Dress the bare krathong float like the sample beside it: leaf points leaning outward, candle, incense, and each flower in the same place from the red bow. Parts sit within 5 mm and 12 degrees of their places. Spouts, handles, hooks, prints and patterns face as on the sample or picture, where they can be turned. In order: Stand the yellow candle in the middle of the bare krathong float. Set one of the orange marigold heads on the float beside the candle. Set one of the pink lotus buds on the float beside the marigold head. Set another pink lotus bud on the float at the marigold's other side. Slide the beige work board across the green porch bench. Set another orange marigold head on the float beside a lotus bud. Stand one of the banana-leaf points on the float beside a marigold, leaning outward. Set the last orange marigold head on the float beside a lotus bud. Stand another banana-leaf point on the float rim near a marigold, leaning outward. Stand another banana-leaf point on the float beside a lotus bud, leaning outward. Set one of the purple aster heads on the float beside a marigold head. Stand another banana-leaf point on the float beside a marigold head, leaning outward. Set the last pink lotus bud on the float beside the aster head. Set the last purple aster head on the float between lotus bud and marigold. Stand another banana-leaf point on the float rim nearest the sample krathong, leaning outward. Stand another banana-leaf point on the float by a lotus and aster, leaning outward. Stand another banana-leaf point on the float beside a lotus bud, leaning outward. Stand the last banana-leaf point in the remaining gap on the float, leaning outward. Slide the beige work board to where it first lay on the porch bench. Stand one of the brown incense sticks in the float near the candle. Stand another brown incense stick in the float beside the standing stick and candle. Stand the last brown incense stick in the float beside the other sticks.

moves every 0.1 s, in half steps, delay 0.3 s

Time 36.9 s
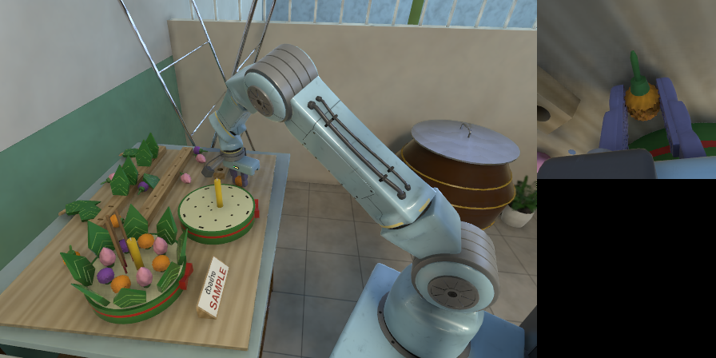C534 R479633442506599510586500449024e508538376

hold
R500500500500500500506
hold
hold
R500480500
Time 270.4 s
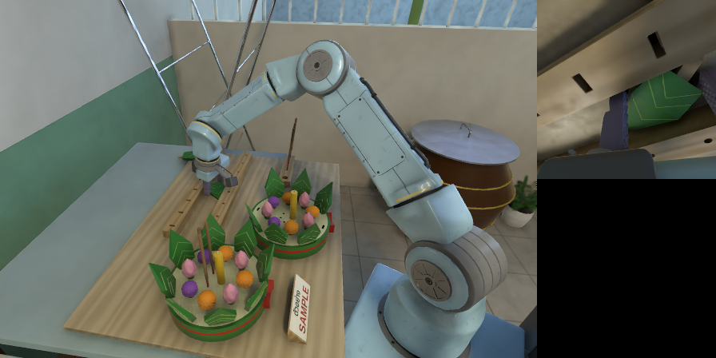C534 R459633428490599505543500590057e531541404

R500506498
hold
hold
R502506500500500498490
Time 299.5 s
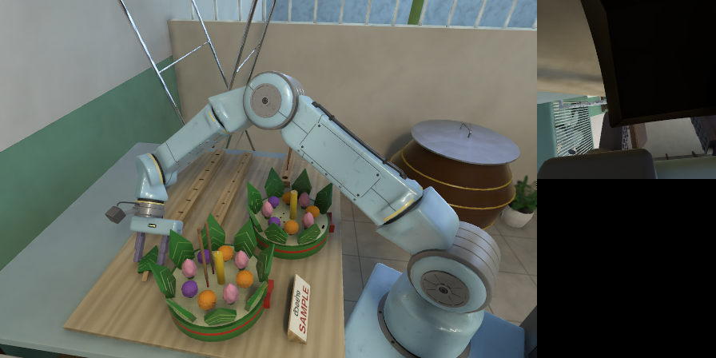C534 R433632363490573432599500485042e506549387

hold
hold
hold
hold
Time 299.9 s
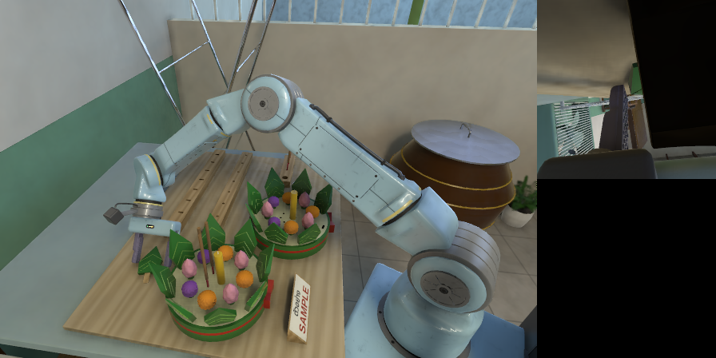C534 R432632363489573432599500485062e505551387

R498500500
R496496502
R499484514
R504474524498498502500
R504478522492490501500
R501490512484480500500
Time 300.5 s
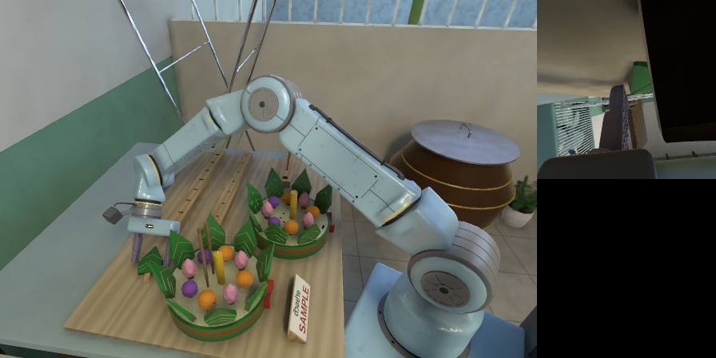C534 R431632363489573432599500485062e504551386

R497496508476472504500
R497498508471470505500
R497500506474474503500
R498502502480482502500
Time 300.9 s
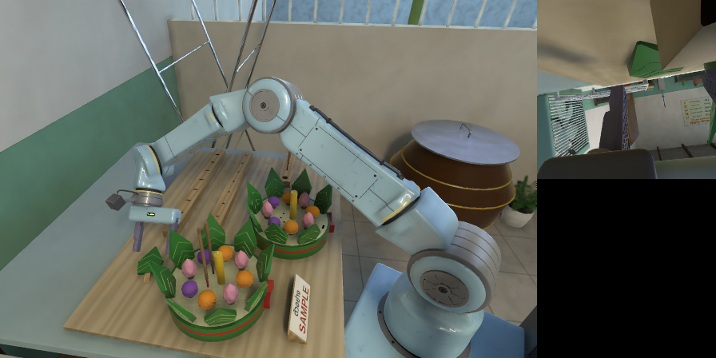C534 R432628367495568427600500492062e505554389

R500502500490490503500
hold
hold
hold
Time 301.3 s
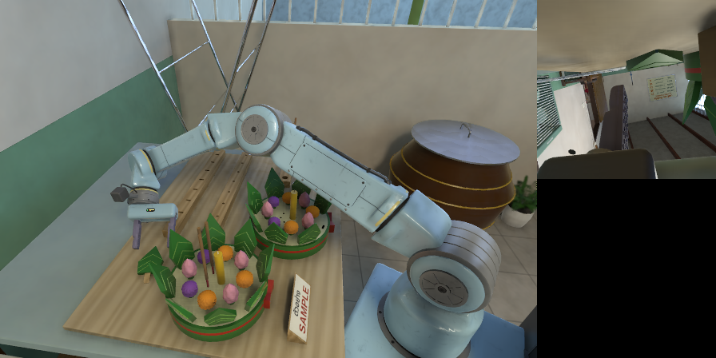C534 R431627368508554416599503511062e500569393

R500510482500498498500
R499520468502498496500
R502524464502498496500
R505520470
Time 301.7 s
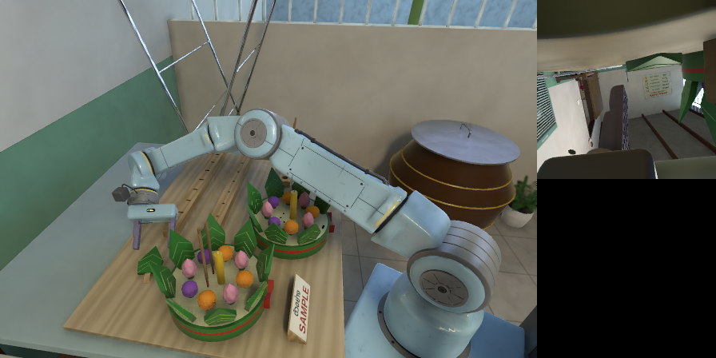C534 R431628368509552415599504513062e500570393

R506514482
R507506493
hold
R502506496500500502478
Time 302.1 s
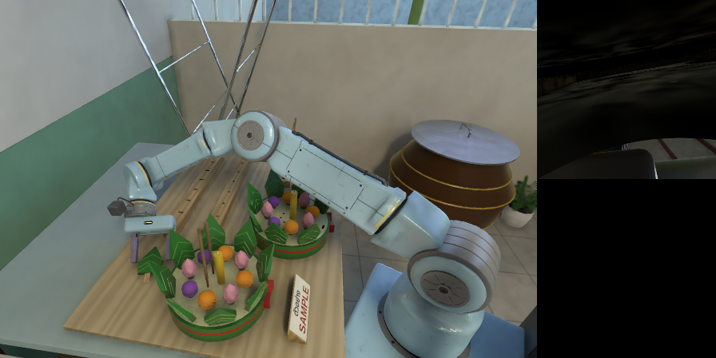C534 R432632362511553416599502514062e498570391

hold
R498506498500502502500
hold
hold
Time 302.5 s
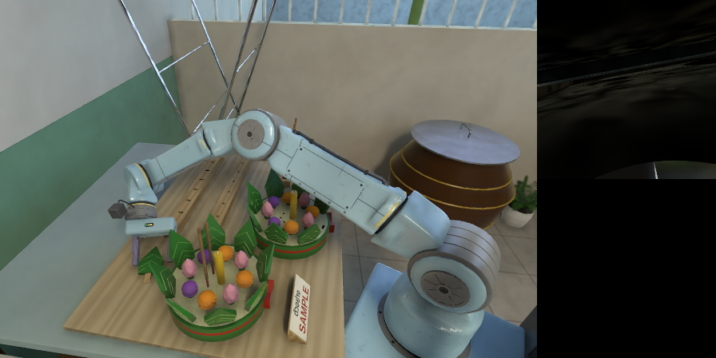C534 R433632361512553416599501515060e498569391

hold
hold
hold
R498486500
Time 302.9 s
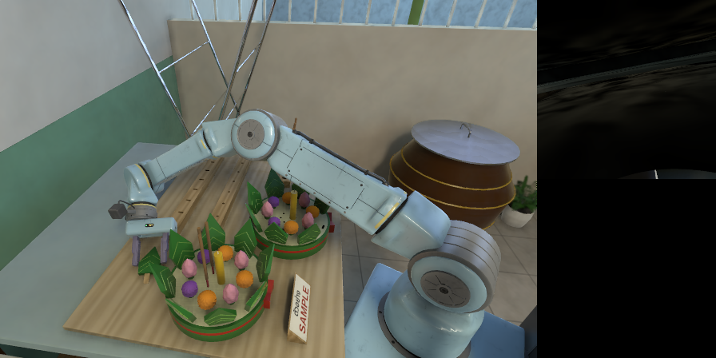C534 R433632361512553416599500514046e499569391

R500464500502500502493
R504434502502502498500
R510418505505506490500
R518408506512512479500
